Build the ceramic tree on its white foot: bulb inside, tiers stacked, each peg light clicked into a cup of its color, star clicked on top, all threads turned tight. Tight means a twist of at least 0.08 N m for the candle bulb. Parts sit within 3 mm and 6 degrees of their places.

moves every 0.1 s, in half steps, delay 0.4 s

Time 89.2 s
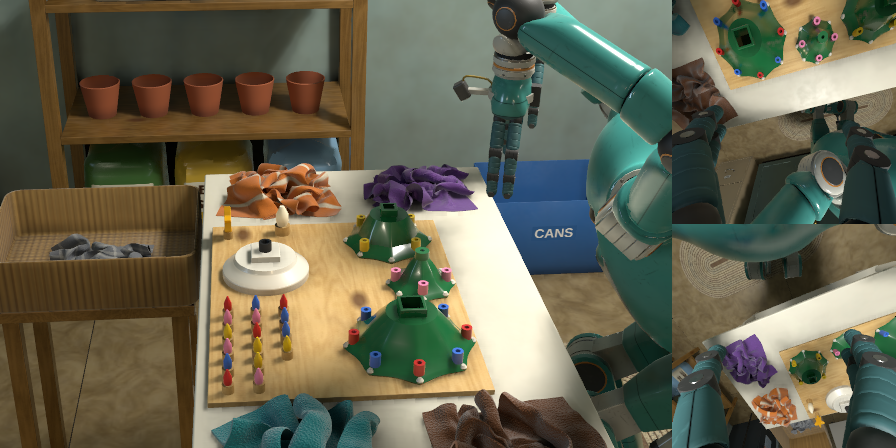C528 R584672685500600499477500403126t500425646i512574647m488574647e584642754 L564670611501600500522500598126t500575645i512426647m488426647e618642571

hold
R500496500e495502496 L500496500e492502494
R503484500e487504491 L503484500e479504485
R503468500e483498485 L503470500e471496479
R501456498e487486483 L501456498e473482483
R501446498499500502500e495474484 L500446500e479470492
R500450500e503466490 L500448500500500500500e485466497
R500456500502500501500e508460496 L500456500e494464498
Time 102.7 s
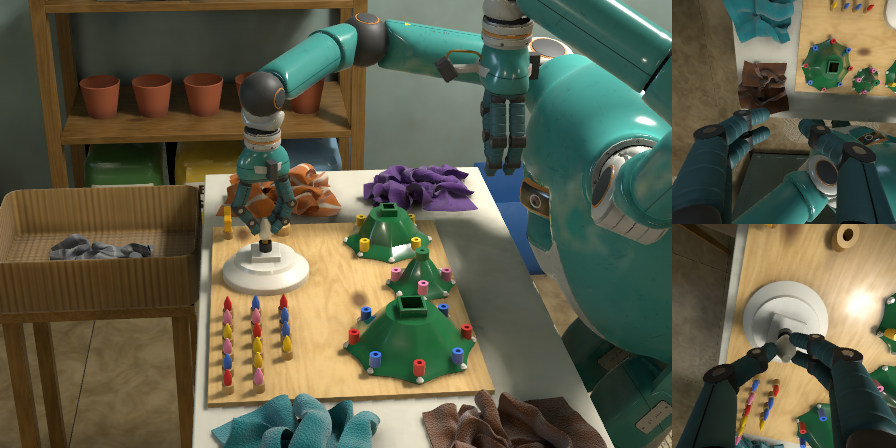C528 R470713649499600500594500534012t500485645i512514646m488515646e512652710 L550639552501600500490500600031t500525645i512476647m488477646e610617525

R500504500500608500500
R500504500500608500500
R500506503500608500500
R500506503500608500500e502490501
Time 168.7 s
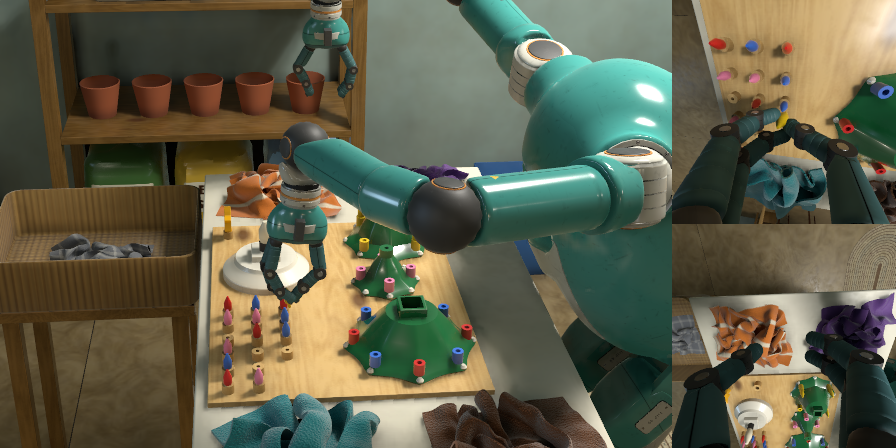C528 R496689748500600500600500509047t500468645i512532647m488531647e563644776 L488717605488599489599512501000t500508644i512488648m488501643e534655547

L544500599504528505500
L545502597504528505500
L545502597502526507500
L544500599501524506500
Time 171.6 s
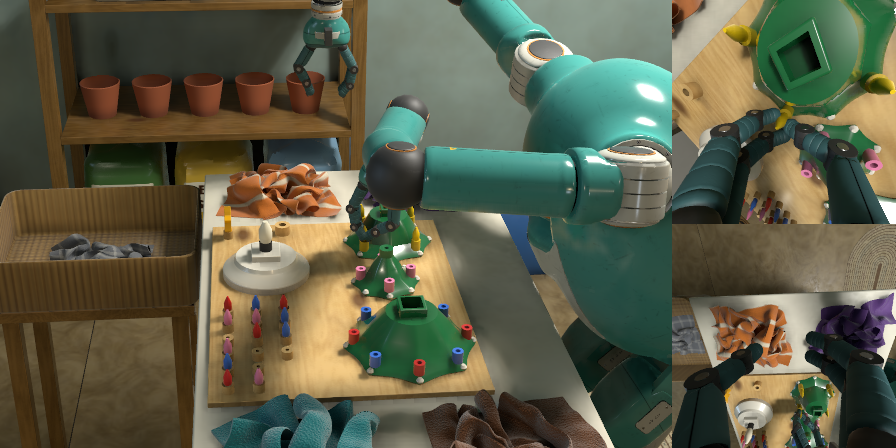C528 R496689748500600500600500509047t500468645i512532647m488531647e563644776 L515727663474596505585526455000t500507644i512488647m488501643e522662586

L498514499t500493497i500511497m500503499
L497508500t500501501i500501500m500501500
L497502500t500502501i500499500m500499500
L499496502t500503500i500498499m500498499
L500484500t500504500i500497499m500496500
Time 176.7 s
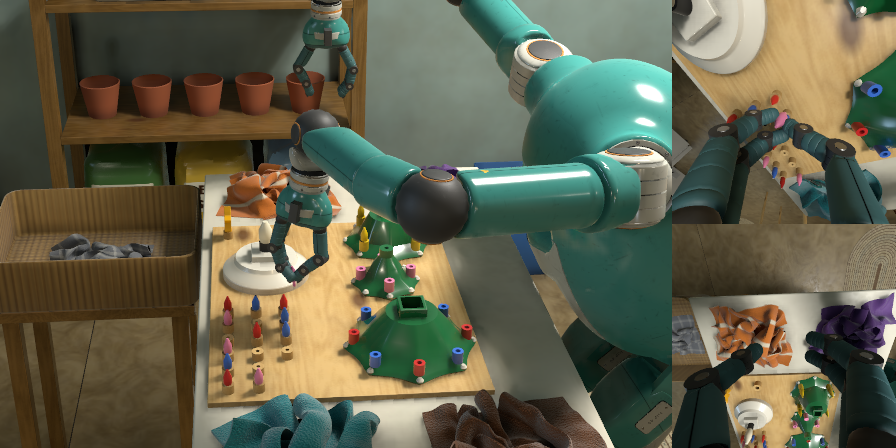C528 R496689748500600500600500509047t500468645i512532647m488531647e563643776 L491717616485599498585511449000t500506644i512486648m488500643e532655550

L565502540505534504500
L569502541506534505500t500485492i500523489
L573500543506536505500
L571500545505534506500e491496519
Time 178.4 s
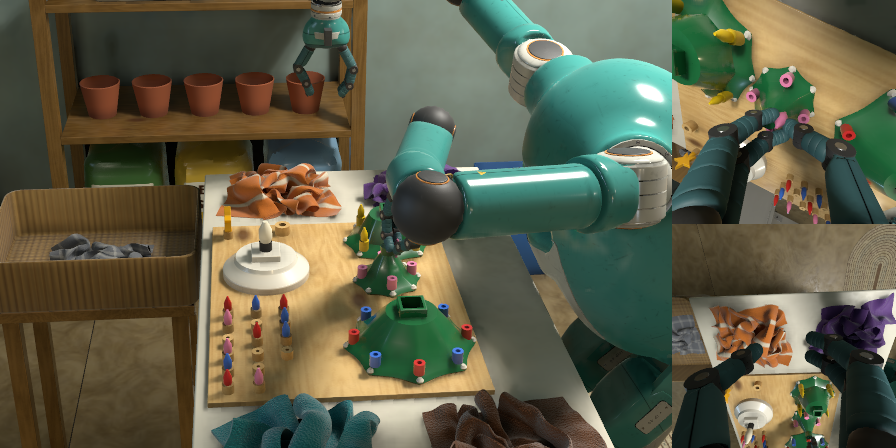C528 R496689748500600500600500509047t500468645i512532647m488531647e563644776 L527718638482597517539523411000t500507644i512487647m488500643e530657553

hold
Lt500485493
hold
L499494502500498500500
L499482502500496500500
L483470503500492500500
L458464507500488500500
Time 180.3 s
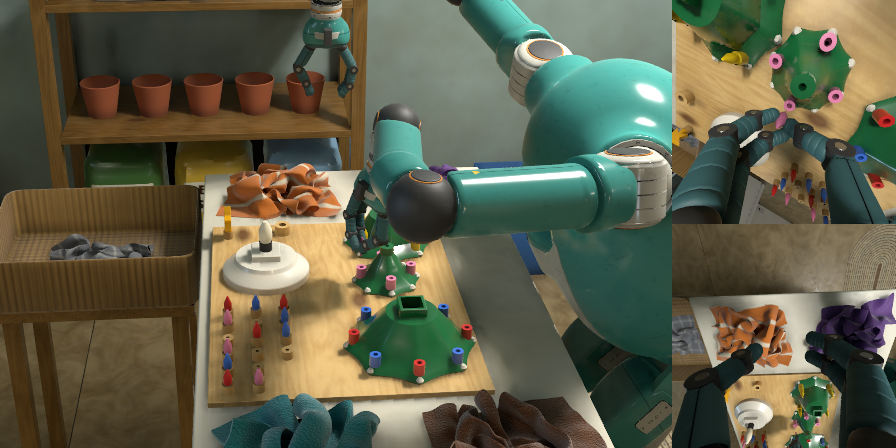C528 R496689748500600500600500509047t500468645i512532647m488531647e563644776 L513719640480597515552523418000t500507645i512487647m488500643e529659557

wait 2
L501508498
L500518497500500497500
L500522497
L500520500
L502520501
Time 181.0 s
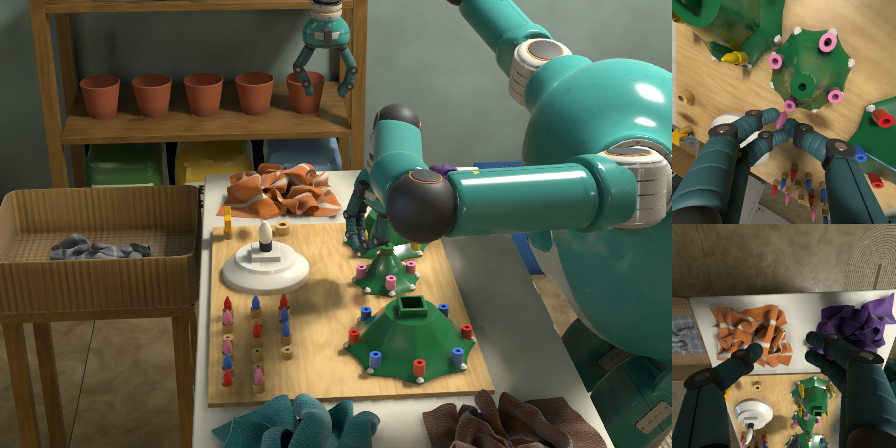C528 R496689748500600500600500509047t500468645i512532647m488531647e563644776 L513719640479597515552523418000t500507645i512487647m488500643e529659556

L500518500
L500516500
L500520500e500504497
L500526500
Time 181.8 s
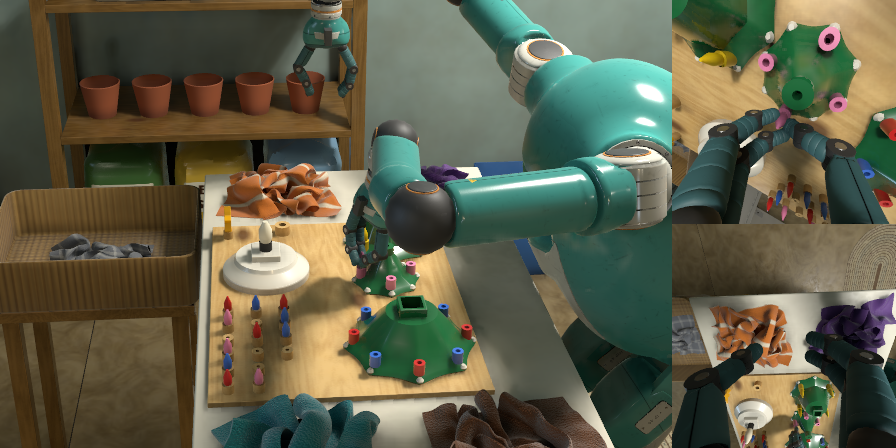C528 R496689748500600500600500509047t500468645i512532647m488531647e563644776 L513727640481597515552523418000t500507645i512487647m488500643e528663556

hold
L500514500t500492496i500511496m500504498
L500508500t500501501i500501500m500501500
L499502502t500503500i500500499m500499500
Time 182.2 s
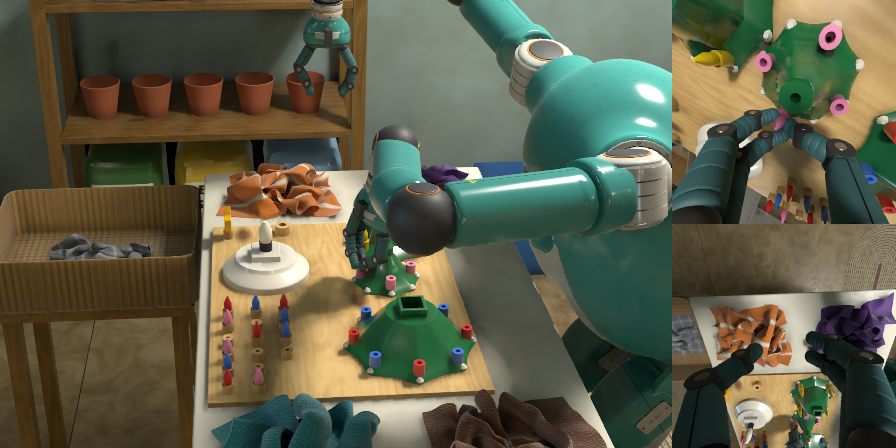C528 R496689748500600500600500509047t500468645i512532647m488531647e563644776 L513727639480597515552524418000t500505644i512486647m488500643e528663556

L500496503t500504500i500499499m500498500
L502486501t500504500i500498499m500496500
L498474499500498500500t500509500i500493499m500488501
L485460489500492497500t500512501i500491500m500484502
L470452480498486496500i500495500m500485502
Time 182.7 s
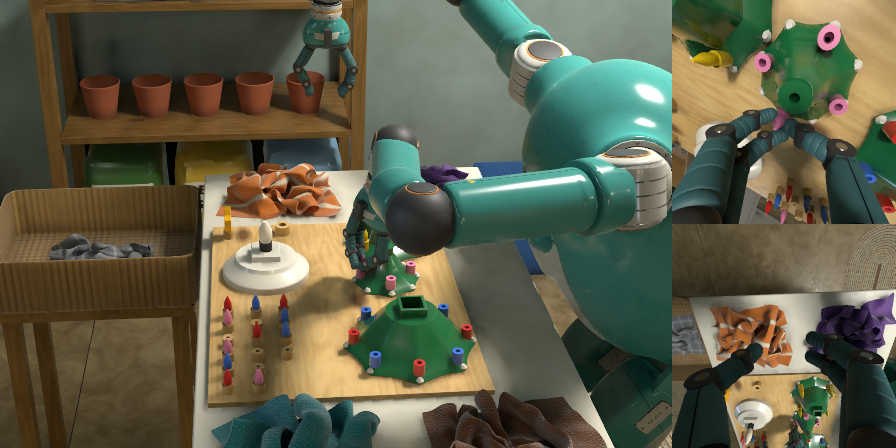C528 R496689748500600500600500509047t500468645i512532647m488531647e563644776 L513727640481597514552523418001t500509644i512484647m488498644e528663556

L450464466496478495500i500499500m500490502
L436484456496470495500m500494501
L429496451495466494500m500497501
L431500452495466494500i500501500
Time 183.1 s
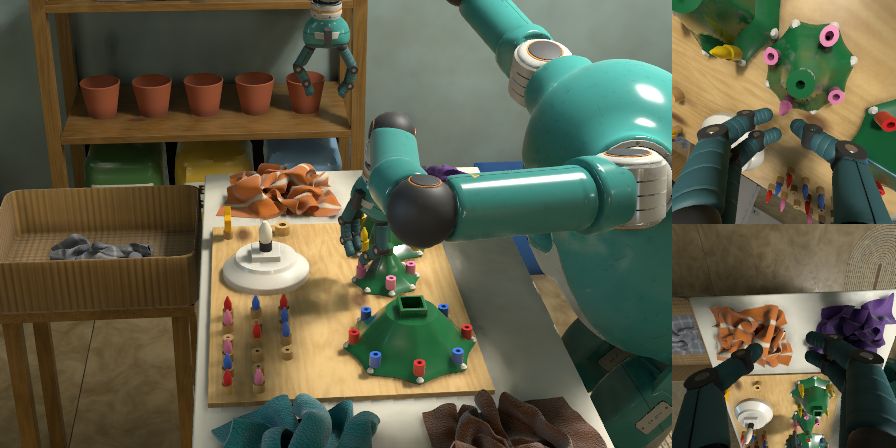C528 R496689748500600500600500509047t500468645i512532647m488531647e563644776 L510720637481597513557521421021t500519645i512477647m488485645e529659555

L436500456494466495500
L437500457492466497500
L436500458494466498500
L436500456494466498500e496492512
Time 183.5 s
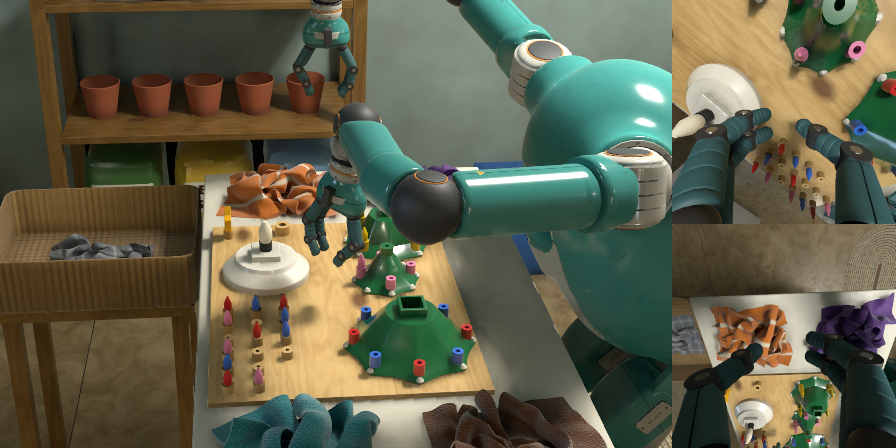C528 R496689748500600500600500509047t500468645i512532647m488531647e563644776 L496717628484599505575516436026t500522645i512478647m488480646e530657554

L437500457494466498500
L437500457493466500500
L434502454493464500500
L431504452492466501500
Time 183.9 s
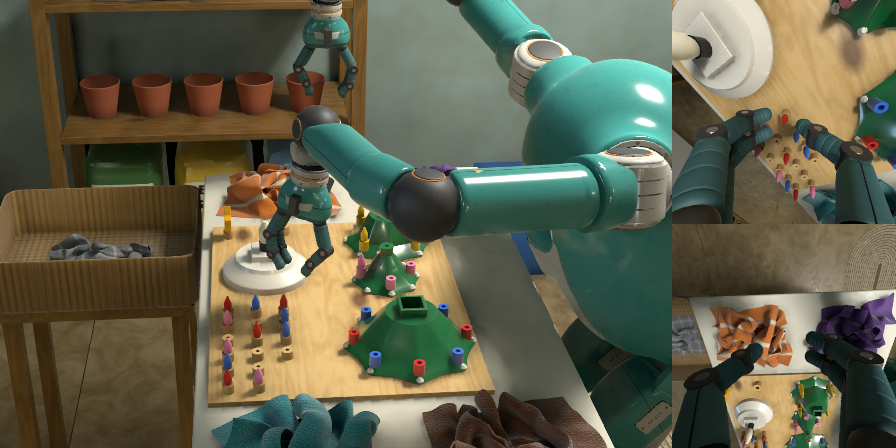C528 R496689748500600500600500509047t500468645i512532647m488531647e563644776 L482718618486599497589511456025t500522645i512479647m488479647e529657556

L436516456492470501500
L444528462493474502500
L465532477496484502500
L486526492499494502500
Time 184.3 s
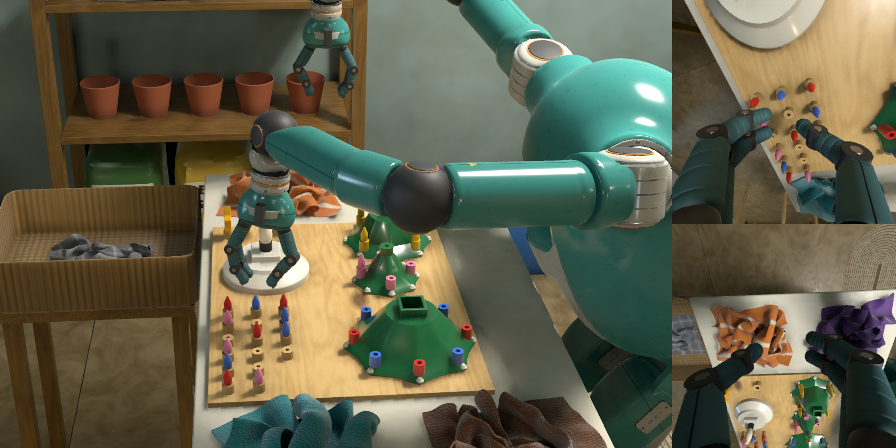C528 R496689748500600500600500509047t500468645i512532647m488531647e563644776 L468718608489599488598508480025t500522645i512479647m488479647e527657562

L497514498
hold
hold
hold
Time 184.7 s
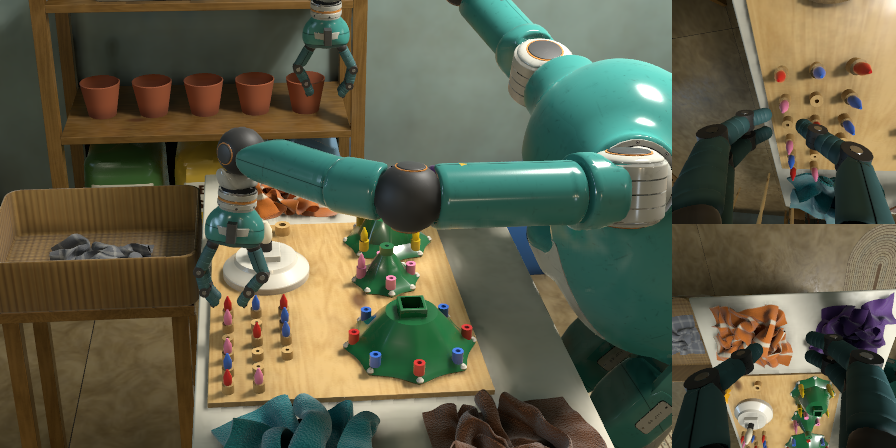C528 R496689748500600500600500509047t500468645i512532647m488531647e563644776 L460724603490598484599509492025t500522645i512479647m488479647e525661567

hold
L499518502t500496500i500505500m500505500
L499532502
L500534500i500505500m500505500
L500522500t500496500i500505500m500505500
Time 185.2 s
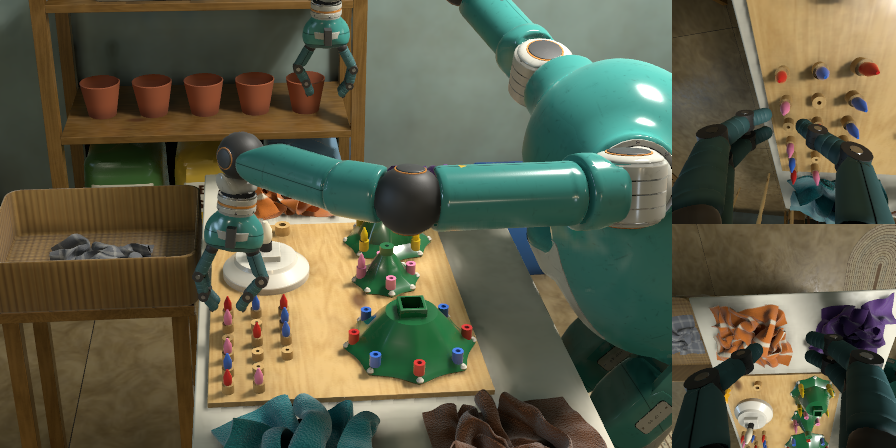C528 R496689748500600500600500509047t500468645i512532647m488531647e563644776 L460724603490598484599509492025t500522645i512479647m488479647e525661567

L500512500t500496500i500505500m500505500
Lt500496500i500505500m500505500
Lt500496500i500505500m500505500
Lt500496500i500505500m500505500
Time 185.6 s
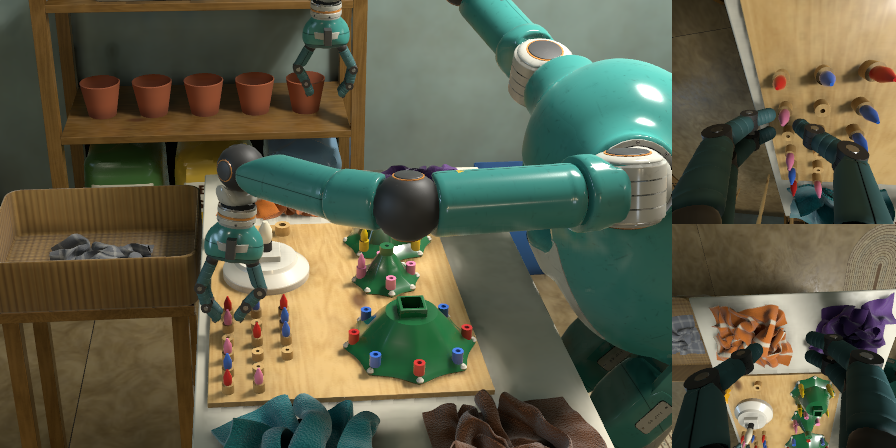C528 R496689748500600500600500509047t500468645i512532647m488531647e563644776 L460730603490598484599509492016t500518645i512484647m488485647e525664567

Lt500496500i500505500m500505500
L500498500t500501500i500500499m500505500
L500488500t500497498i500504498m500503498
L502472501500498500500t500489495i500510495m500507496
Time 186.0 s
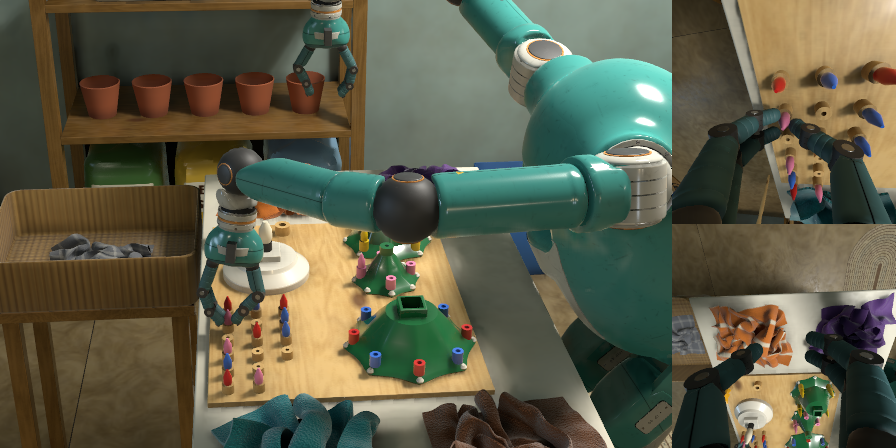C528 R496689748500600500600500509047t500468645i512532647m488531647e563644776 L460731603490598484599509492006t500513645i512489647m488491647e525665567

L517450507500496503500t500481491i500515493m500511493
L535436516500492503500t500482491i500517493m500511494
L562448528502488504500t500484492i500518492m500508496
L585472537501486506500t500486493i500519492
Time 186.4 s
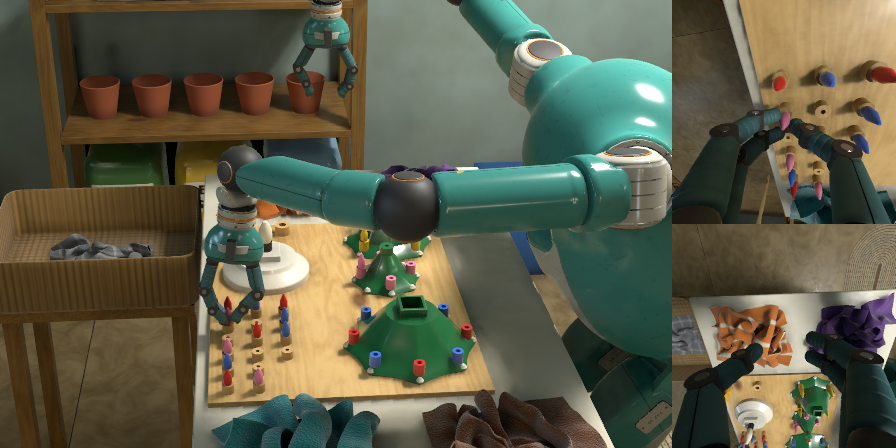C528 R495689748500600500600500509047t500468645i512532647m488531647e563644776 L460728603490598484599509493002t500512645i512489647m488496645e525663567

L597490541501484506500i500520491m500505498
L598496542501484506500
L598500542504484505500
L600502543504484505500e504488495
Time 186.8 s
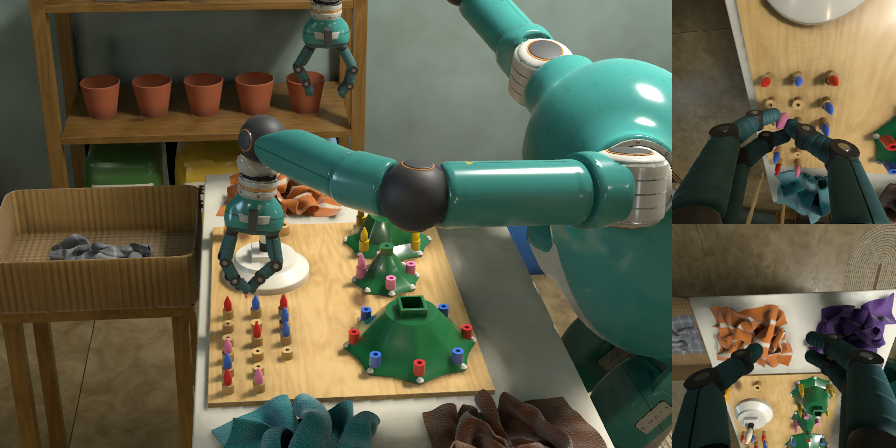C528 R496689748500600500600500509047t500468645i512532647m488531647e563644776 L472718608487598484599513500000t500508643i512488647m488501642e527657560

L600502543504482505500
L600502543504482505500
L598502542504484505500
L597500543502486504500
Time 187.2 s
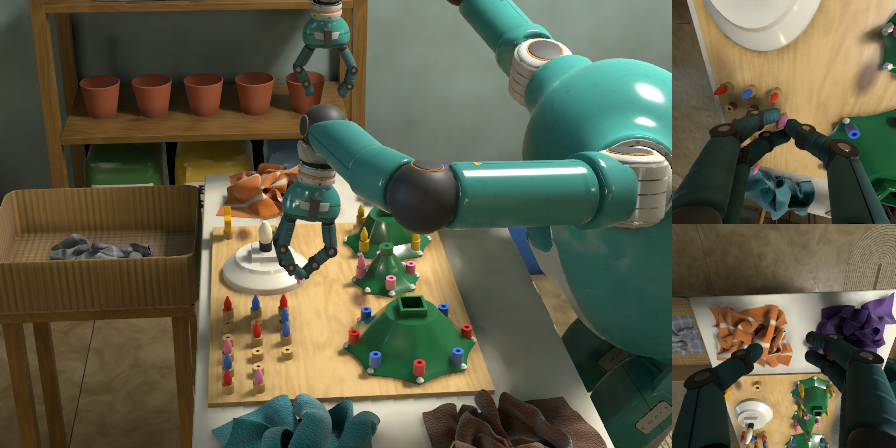C528 R496689748500600500600500509047t500468645i512532647m488531647e563644776 L493717617484597484598518512000t500508643i512488647m488501642e529654556

L592500540502486504500
L583502536502488504500
L557508524502492501500
L528510513
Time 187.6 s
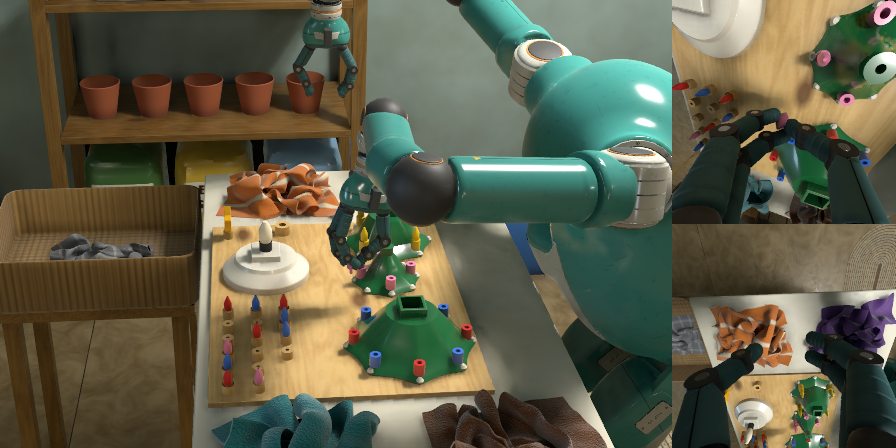C528 R496689748500600500600500509047t500468645i512532647m488531647e563644776 L514717626481597484595522523000t500508643i512488647m488501642e528653561

L509508504
hold
hold
hold
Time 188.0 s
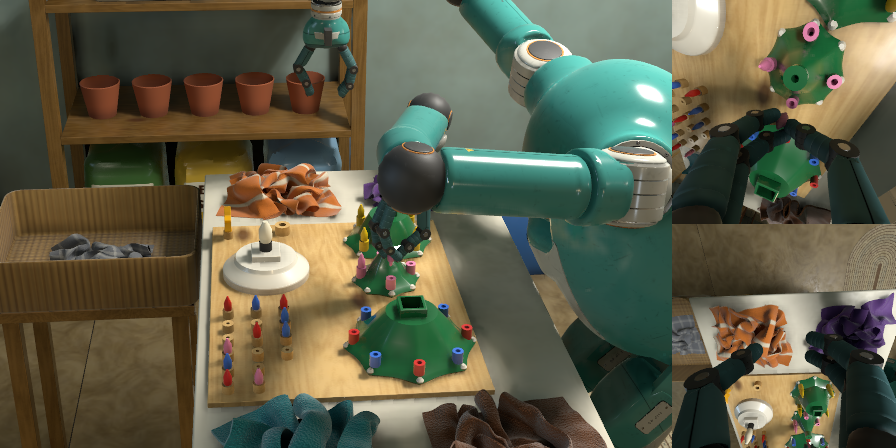C528 R496689748500600500600500509047t500468645i512532647m488531647e563644776 L527719631481597484593524529000t500508643i512488647m488501642e526654567

hold
L496510502502500501500t500487494i500521490
L493520502502500504500
L496524502
L499520502
L500518500
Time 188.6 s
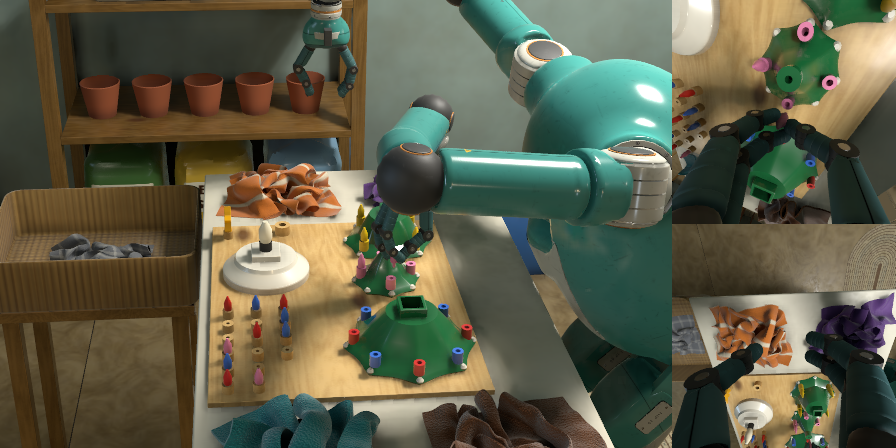C528 R496689748500600500600500509047t500468645i512532647m488531647e563644776 L527719631481597484593523529000t500508643i512488647m488501642e526654567

L500518500
L500518500
L500520500e499504504
L500524500
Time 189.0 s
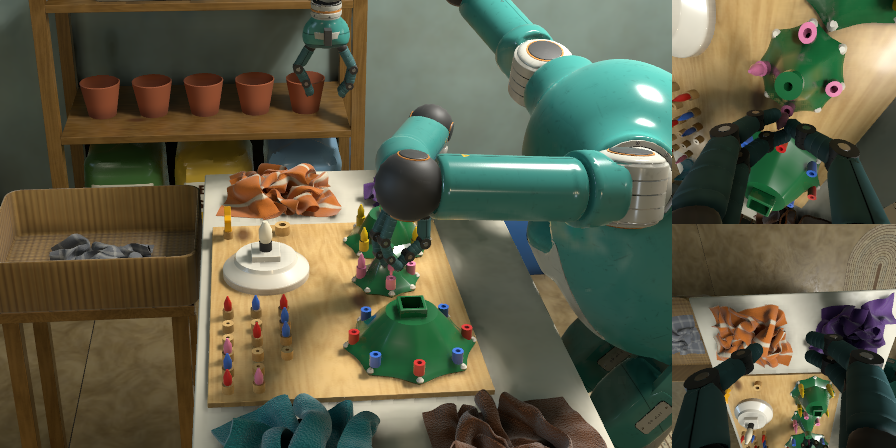C528 R496689748500600500600500509047t500468645i512532647m488531647e563644776 L526724632479597485592525530000t500509644i512489647m488501642e525657568

L498528499
L498524499
L498520499t500486493i500518492m500505497
hold
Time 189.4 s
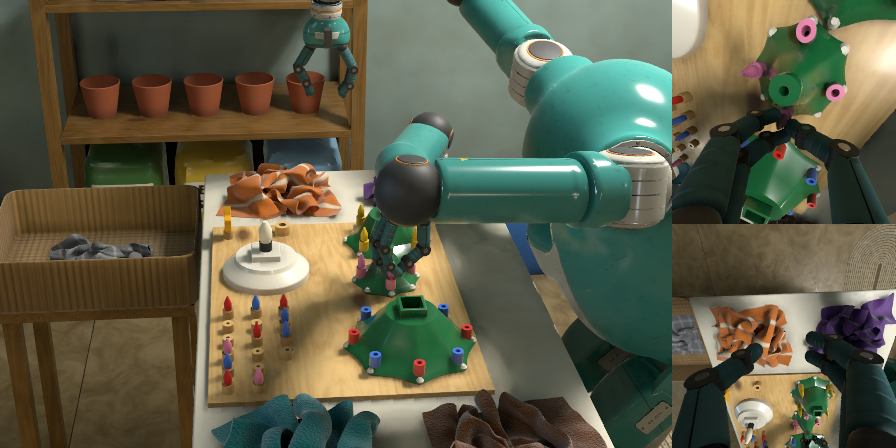C528 R496689748500600500600500509047t500468645i512532647m488531647e563644776 L526727632479597485592525529000t500508644i512489647m488501642e525658568

hold
L498514499t500490496i500515495m500504498
L498508499t500497499i500505499m500502500
L498504499t500501500i500499500m500499500
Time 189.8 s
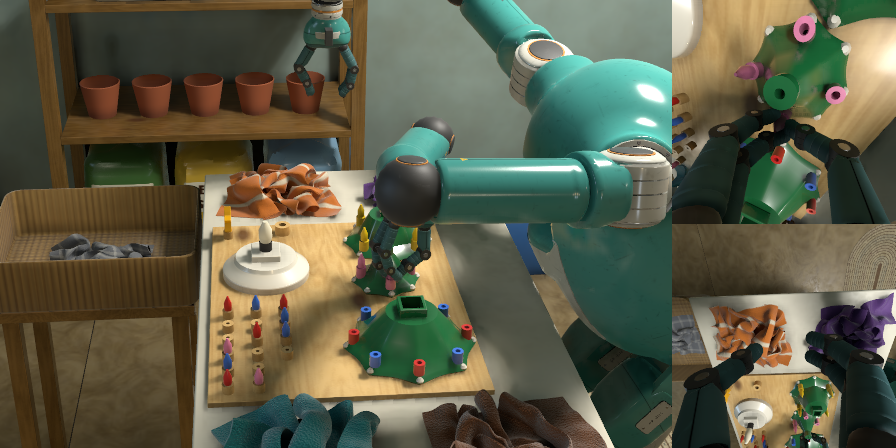C528 R496689748500600500600500509047t500468645i512532647m488531647e563644776 L527728632478596485592525529000t500507642i512488647m488501642e525659568

L498498499t500502500i500498500m500498500
L498486499t500503500i500497500m500497500
L497472498t500504500i500496499m500495500
L487458483500498497500t500509501i500493499m500485502
L473452466t500510502i500495499m500484503
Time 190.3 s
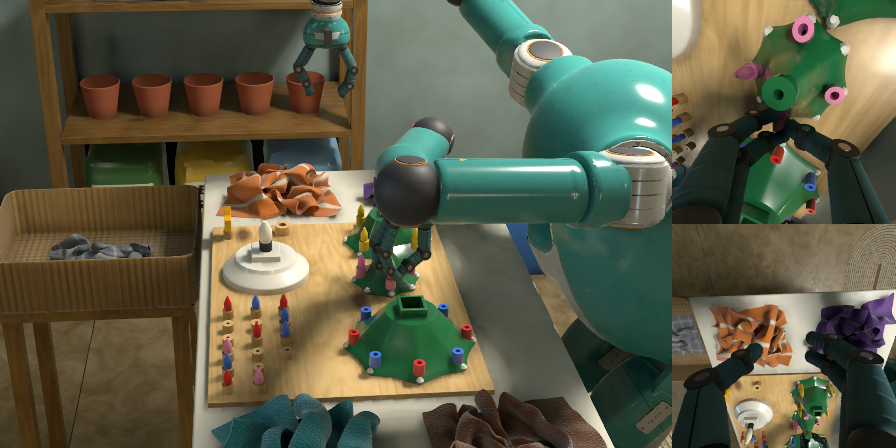C528 R496689748500600500600500509047t500468645i512532647m488531647e563644776 L527728632479597485592525529000t500508642i512486647m488500643e525659568

L455466440501494496500t500509502i500496500m500485503
L442486423501492496500t500505502m500491502
L435498413499492494500t500503501
L433500412499492494500
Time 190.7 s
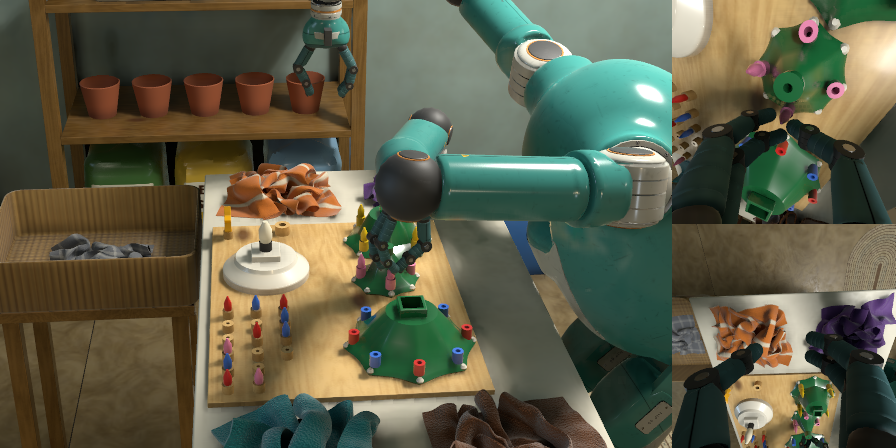C528 R496689748500600500600500509047t500468645i512532647m488531647e563644776 L525721630480597484592524530011t500514643i512481646m488492643e527654564

L434500414500492493500
L434500414499492492500m500499501e531494451
L434500414498492493500
L435498413499492494500
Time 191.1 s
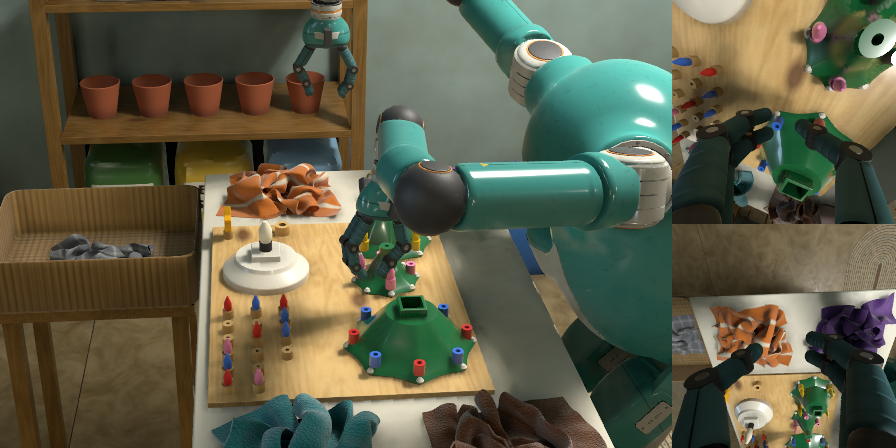C528 R496689748500600500600500509047t500468645i512532647m488531647e563644776 L511718611486598484591520536025t500521645i512479646m488480646e534654547

L435500413499492494500
L435500413499490494500
L434500414499490494500
L435502416498492496500
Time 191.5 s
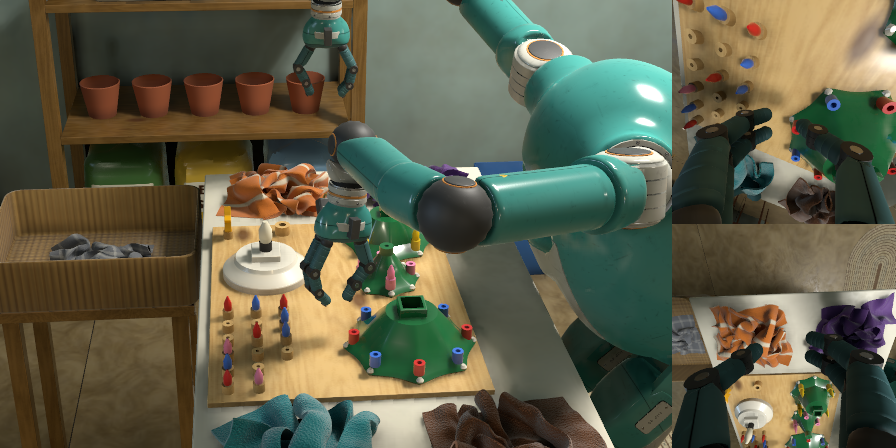C528 R496689748500600500600500509047t500468645i512532647m488531647e563644776 L498718595492598482590515541026t500522645i512479646m488479647e539654539

L439512421498494496500
L448522432498496496500
L467528456
L486528482498498499500
